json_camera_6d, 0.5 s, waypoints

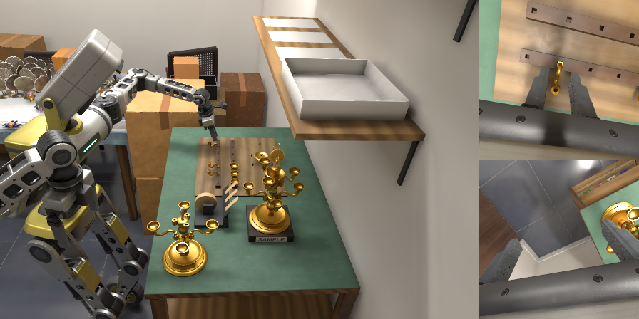R -370 148 824, -5 81 58, 21 -56 80, 110. L -116 -108 1658, 24 78 58, 4 59 -81, 28. Base. Camera 966, 5 -81 -58
{"right": {"position": [-0.370, 0.148, 0.824], "rotation": [-0.977, -0.159, 0.142, 0.208, -0.563, 0.800], "gripper": 0.110}, "left": {"position": [-0.116, -0.108, 1.658], "rotation": [0.970, -0.220, -0.107, 0.044, 0.587, -0.809], "gripper": 0.028}, "base": [0.000, 0.000, 0.000]}

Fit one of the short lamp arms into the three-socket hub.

{"right": {"position": [-0.370, 0.148, 0.824], "rotation": [-0.977, -0.159, 0.142, 0.208, -0.563, 0.800], "gripper": 0.110}, "left": {"position": [-0.111, -0.070, 1.683], "rotation": [0.967, -0.233, -0.104, 0.053, 0.580, -0.813], "gripper": 0.028}, "base": [0.000, 0.000, 0.000]}
